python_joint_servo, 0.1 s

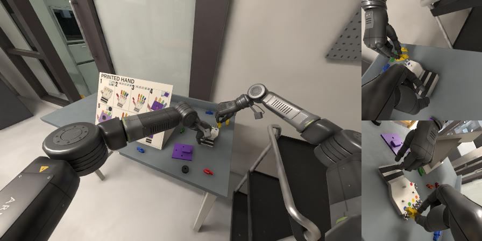R joints 88 60 -74 72 115 -67 -75, 589 -365 62, 27 -2 -96, 26 96 5, 0, tips 15 38 125, 16 55 125, 6 44 65, -10 42 57, -22 41 52. L joints 96 -9 -94 63 88 -49 5, 506 -233 27, 0 -1 -100, -37 93 -1, 5, tips 15 -32 125, 15 -62 125, 6 -44 74, -10 -40 66, -21 -40 60. Torso joints 213. Base. Head -14 32. Camera 142 -25 470, 76 -20 -62, -24 -97 3
right.servo_j([1.529, 1.055, -1.300, 1.253, 2.013, -1.165, -1.303])
right.gripper.move(0.000)
right.move_thumb(0.015, 0.038, 0.125)
right.move_index(0.016, 0.055, 0.125)
right.move_middle(0.006, 0.044, 0.065)
right.move_ring(-0.010, 0.042, 0.057)
right.move_little(-0.022, 0.041, 0.052)
left.servo_j([1.679, -0.150, -1.639, 1.104, 1.535, -0.852, 0.084])
left.gripper.move(0.005)
left.move_thumb(0.015, -0.032, 0.125)
left.move_index(0.015, -0.062, 0.125)
left.move_middle(0.006, -0.044, 0.074)
left.move_ring(-0.010, -0.040, 0.066)
left.move_little(-0.021, -0.040, 0.060)
torso.move(0.213)
base.move(0.000, 0.000, 0.000)
head.move(-0.240, 0.551)

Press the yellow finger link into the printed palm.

right.servo_j([1.575, 0.998, -1.387, 1.285, 1.832, -0.949, -0.933])
right.move_thumb(0.016, 0.047, 0.122)
right.move_index(0.018, 0.047, 0.123)
right.move_middle(0.006, 0.045, 0.063)
right.move_ring(-0.010, 0.043, 0.056)
right.move_little(-0.022, 0.042, 0.051)
left.servo_j([1.673, -0.154, -1.644, 1.097, 1.536, -0.855, 0.078])
left.gripper.move(0.007)
left.move_thumb(0.016, -0.032, 0.125)
left.move_index(0.014, -0.065, 0.126)
left.move_middle(0.006, -0.043, 0.074)
